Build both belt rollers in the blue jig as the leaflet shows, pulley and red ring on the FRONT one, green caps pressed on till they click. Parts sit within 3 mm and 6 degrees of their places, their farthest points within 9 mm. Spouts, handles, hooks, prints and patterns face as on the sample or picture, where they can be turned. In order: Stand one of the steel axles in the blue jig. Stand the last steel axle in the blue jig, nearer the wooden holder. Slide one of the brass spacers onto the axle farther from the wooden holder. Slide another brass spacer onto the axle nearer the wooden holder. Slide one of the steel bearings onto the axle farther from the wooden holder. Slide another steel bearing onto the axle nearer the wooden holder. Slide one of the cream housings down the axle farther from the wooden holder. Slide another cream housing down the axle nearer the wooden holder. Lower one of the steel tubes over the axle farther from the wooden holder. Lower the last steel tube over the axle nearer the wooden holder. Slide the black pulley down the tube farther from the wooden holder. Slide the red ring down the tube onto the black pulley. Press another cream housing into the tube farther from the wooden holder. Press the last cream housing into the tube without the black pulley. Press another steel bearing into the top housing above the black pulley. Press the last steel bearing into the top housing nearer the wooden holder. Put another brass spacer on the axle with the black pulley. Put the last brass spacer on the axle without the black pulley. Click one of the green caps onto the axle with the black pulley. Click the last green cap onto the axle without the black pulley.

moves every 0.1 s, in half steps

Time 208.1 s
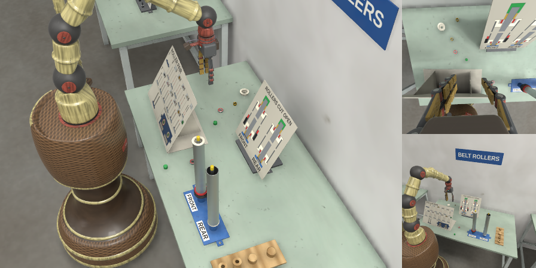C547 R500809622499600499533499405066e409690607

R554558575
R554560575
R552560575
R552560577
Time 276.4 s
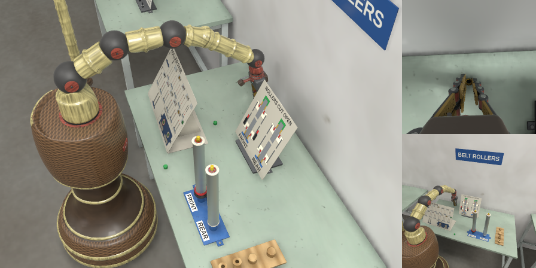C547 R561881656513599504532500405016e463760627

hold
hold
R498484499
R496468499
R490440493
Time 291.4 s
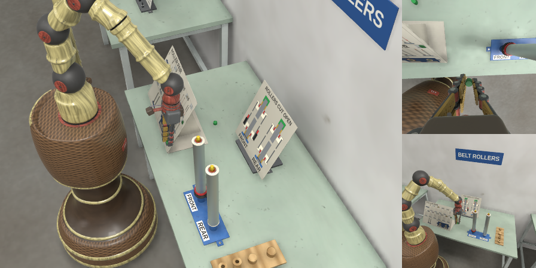C547 R459831554488599495533499406017e398691584

R524396476
R524396476
R527398475
R529398473
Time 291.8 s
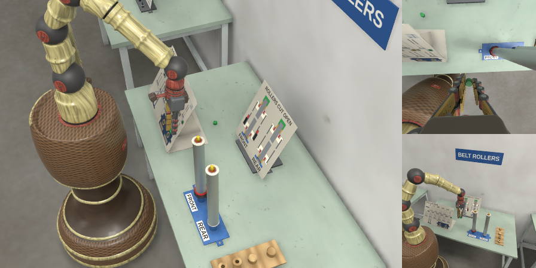C547 R465810549488599495533499406017e392686586

R530398472
R530398470
R533402466
R537406463
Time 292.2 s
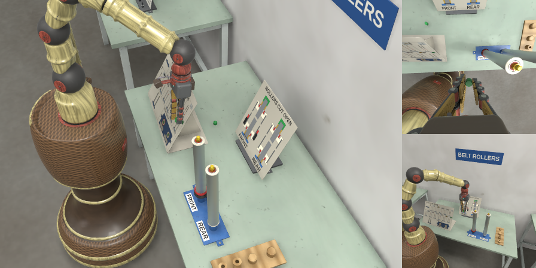C547 R472789542488599495533499406017e390683585

R543412457
R549420450
R560440441
R566462435
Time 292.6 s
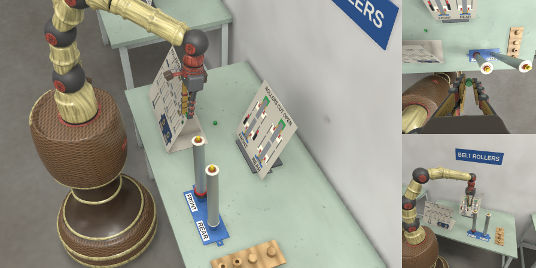C547 R482775533487599495533500405017e398685581

R564494436
R553518445
R532528464
R514524483
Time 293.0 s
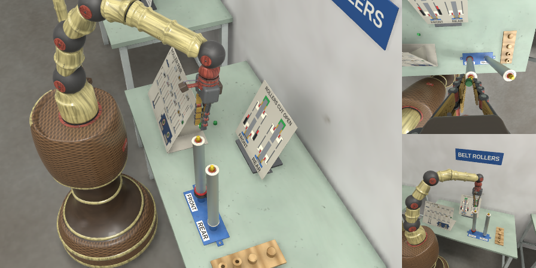C547 R493778521487599496533500405017e410691573

R503512497
hold
R499498502
hold
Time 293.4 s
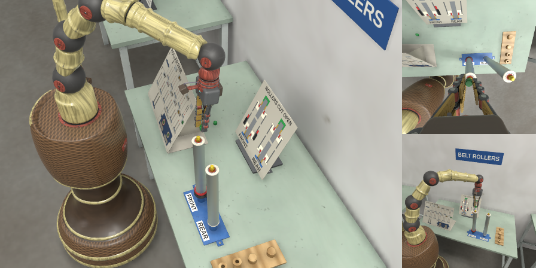C547 R494779521487599495533499405017e410692572

hold
hold
hold
R497496503
hold
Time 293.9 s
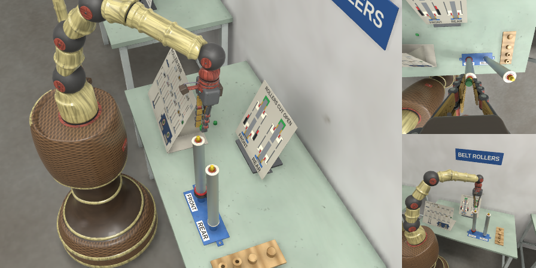C547 R494779521487599495533500405017e411692572

hold
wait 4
R492504498
R485514493
R480522492
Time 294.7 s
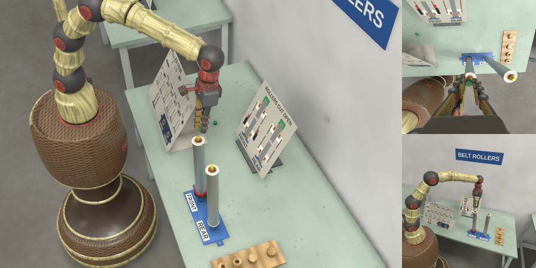C547 R492781520487599495533500406017e410692572

R478526489
R483522493
R492516498
R497516501
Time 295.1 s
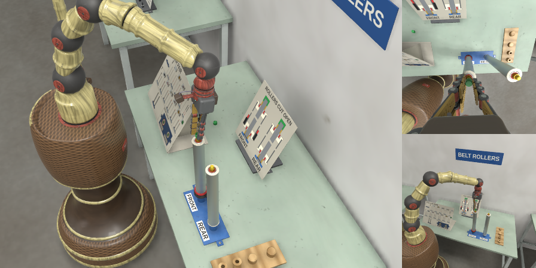C547 R490786518488599495533500405017e409692571

R497520503
R497522503
R497522503
R495526503
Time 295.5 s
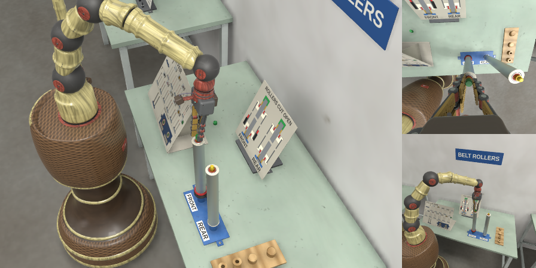C547 R490788518488599494533499405017e410692571

hold
hold
R495518503
R495510503
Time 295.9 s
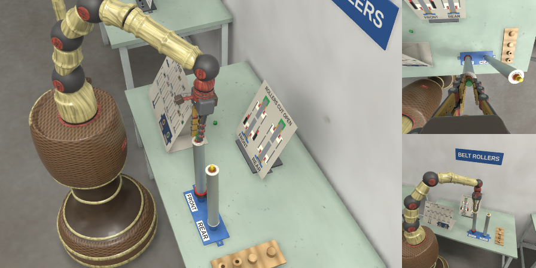C547 R490788518488599494533498406017e410692571

R495502503
R495496503
R495494503
R495492503
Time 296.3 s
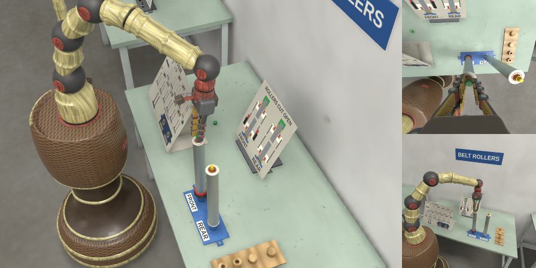C547 R490788518487599495533499406017e409692572

hold
hold
hold
R497494501
R497496501502500501512
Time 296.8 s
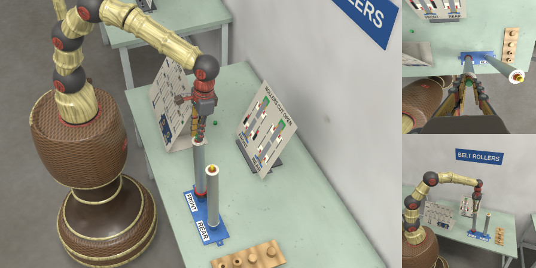C547 R489788518488599495533499406017e409692572

hold
R499498504
hold
hold
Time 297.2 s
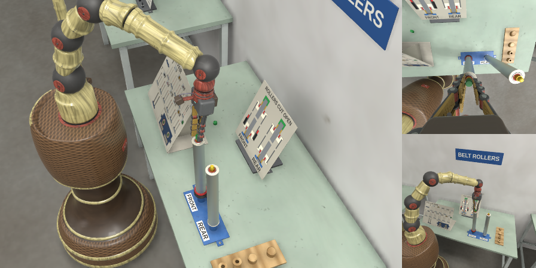C547 R490788518488599495533499405019e409692571

R497498501500500500500
hold
R497496501
hold
hold
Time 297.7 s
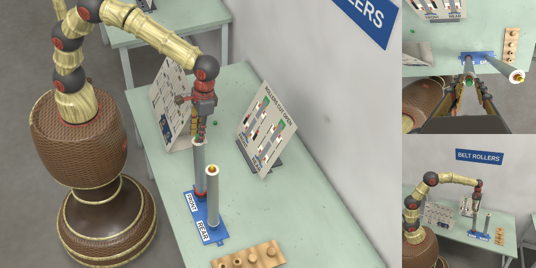C547 R489788518488599495533500405029e409692571

hold
R497484501
R498468506500500500510
R500448521
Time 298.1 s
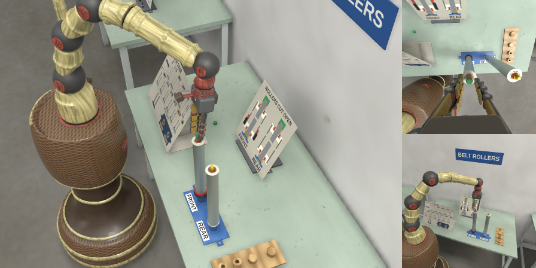C547 R490784519487599495533500405029e409692572

R501436544
R507444573500502500500
R511466598500506500500
R516496610501512498500
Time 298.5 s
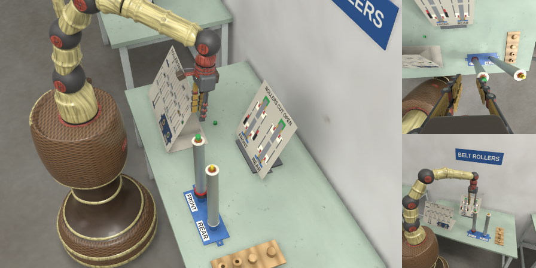C547 R492775535488599495530499405039e405688578

R518518610501516498500
R516536603503520497500
R516548597503524497500
R515556593504526495500
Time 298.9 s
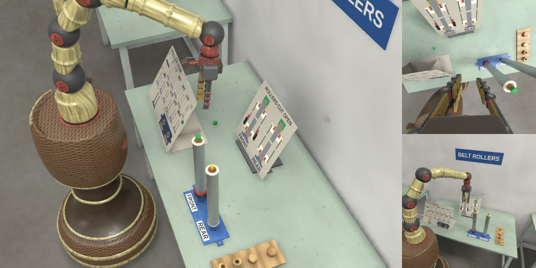C547 R496784557489599497515499401039e405687585

R516562591502526494500
R517566587502526494500
R516568584501526496500
R517570581502524494500
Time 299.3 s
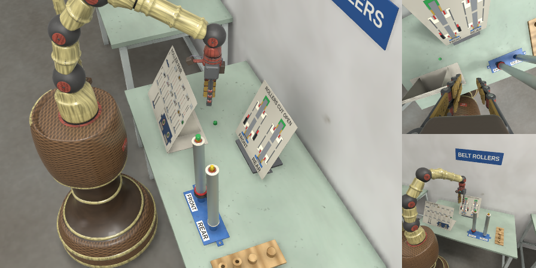C547 R500798576492600499496498400039e408689591

R515574580502524494500
R514576578502526494500
R512578575502526494500
R513578573502526494500
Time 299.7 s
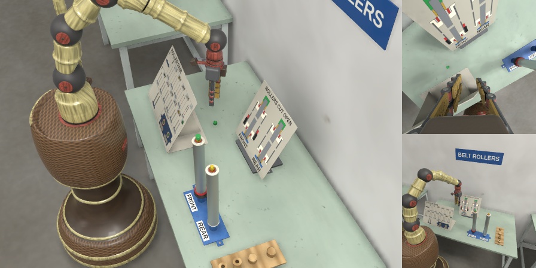C547 R503815593495600500477499403039e414693596

R511580573501526496500
R511580573499526496500
R510582570500524494500
R508584568500524494500
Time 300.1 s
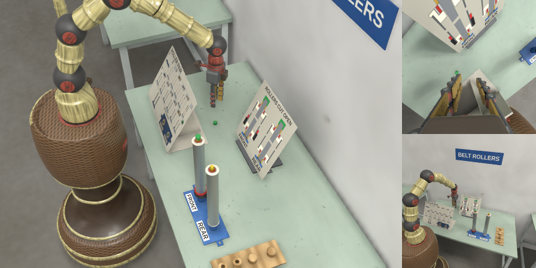C547 R506833609498600499459498409039e422700602

R505588564501522496500
R502590561501516496500
R497594558501512496500
R493596548
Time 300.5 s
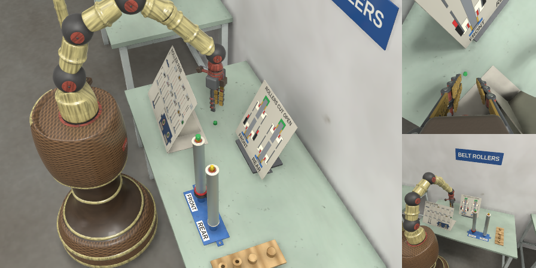C547 R507853622499600499449499414039e431709609

R491596537
R492582520501502498500
R494564506
R496536499
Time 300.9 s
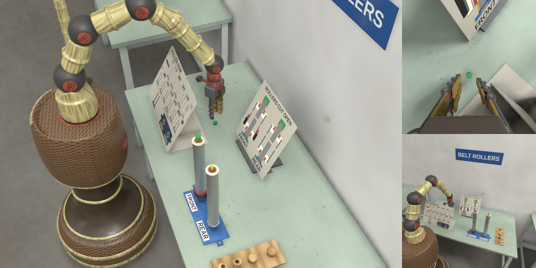C547 R505869627499600499448498415039e438719614

R499514496
hold
hold
R498498499
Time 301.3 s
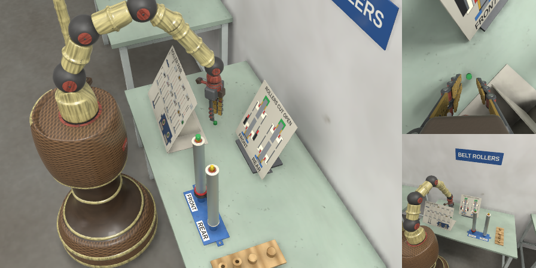C547 R505871626500600499448499414039e439720614

hold
hold
hold
R497496497
R497496495
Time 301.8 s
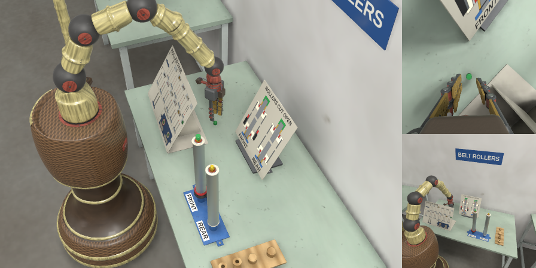C547 R505871626500600499448499414039e439720614

hold
hold
hold
R499504497
R501516496
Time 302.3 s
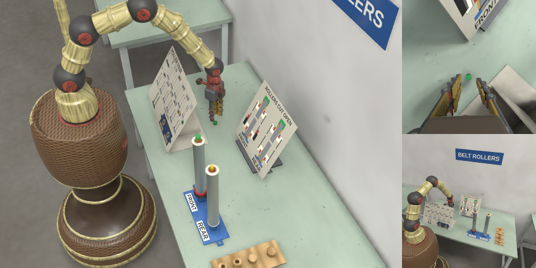C547 R505871626500600499448499414039e440721614

R502532494
R502542494500500500486
R499538496
R499524497
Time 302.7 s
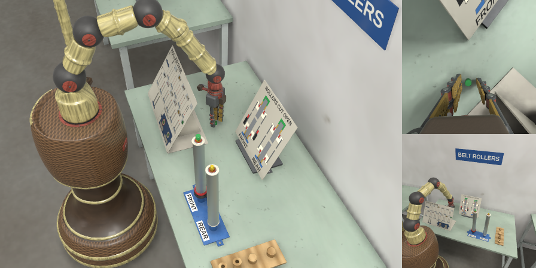C547 R506880625499600499448499414039e444727614

hold
R498498499
hold
R498496499501500498475
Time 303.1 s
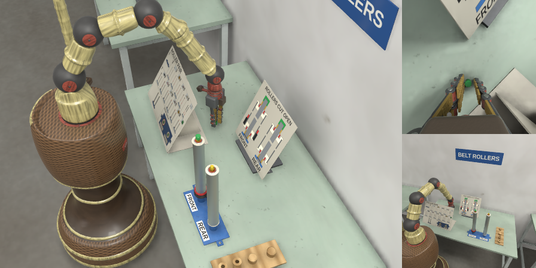C547 R506881625500600499448499414024e444728614

hold
hold
hold
hold
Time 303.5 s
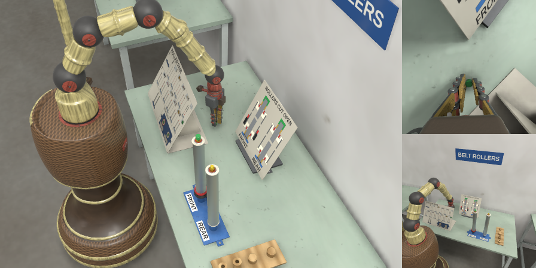C547 R506881625500600499448499414018e444727614

hold
hold
hold
R498484499
R499468497
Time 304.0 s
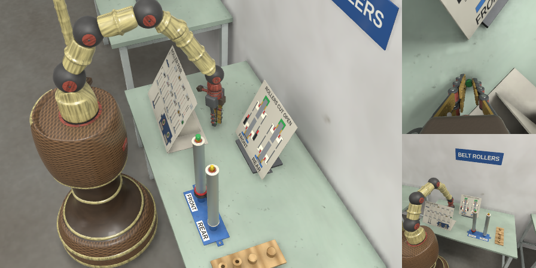C547 R506881625500600499448499414018e444727614

R500442492
R503422482499498502500
R508406469499496502500
R508404454501492503500
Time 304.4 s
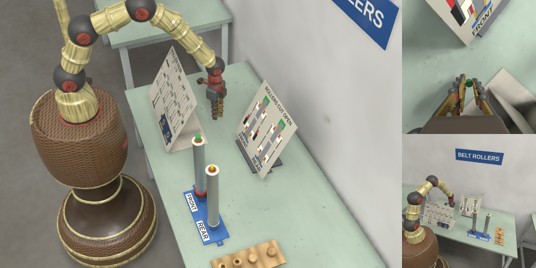C547 R507866622500600499450499414018e438717611

R507406444500490500500
R505408437500486500500
R502410434500482500500
R501412429499480502500
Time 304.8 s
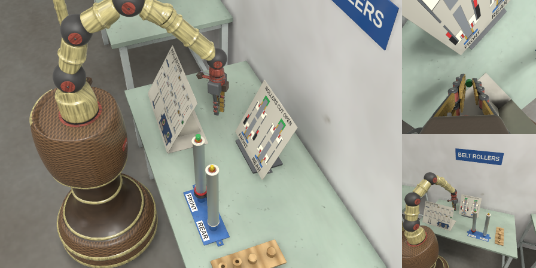C547 R509846609501600500459500409018e430707603

R498418426497480501500
R498420424498480499500
R497422422500480500500
R496420419499480502500
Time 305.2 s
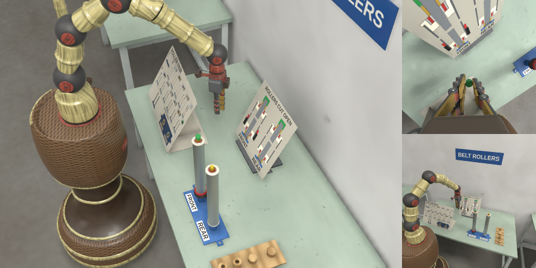C547 R509832595501600500471500404018e422699596

R496424417497480501500
R496426417498478499500
R497428415500478500500
R496430413499480502500
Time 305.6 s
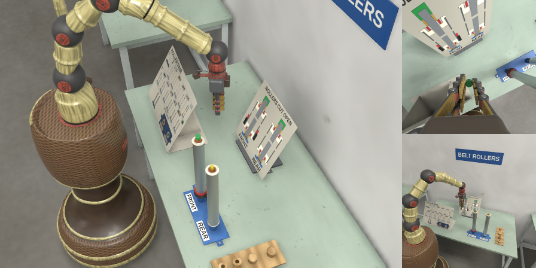C547 R508814576501600500488500401018e416695590

R496432411497480501500
R494434410498480499500
R494434410498480499500
R494436410498480499500
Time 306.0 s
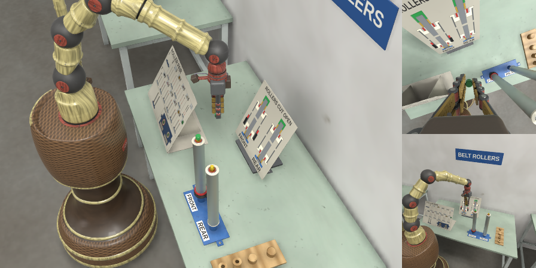C547 R507800557501600500503500400018e412692584

R497438409498480499500
R495440408500480500500
R495442408499480502500
R494444406497480501500
